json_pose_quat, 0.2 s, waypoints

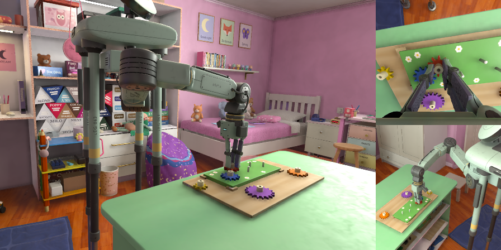R 524 254 823, 0 -1 -100, -6 100 -1, 18. Base. Camera 1205 -309 1100, -86 48 -17, 48 88 4
{"arm": {"position": [0.524, 0.254, 0.823], "rotation": [0.001, -0.031, 1.000, -0.003], "gripper": 0.018}, "base": [0.000, 0.000, 0.000]}

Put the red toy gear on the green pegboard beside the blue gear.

{"arm": {"position": [0.524, 0.254, 0.812], "rotation": [0.001, -0.027, 1.000, -0.002], "gripper": 0.013}}
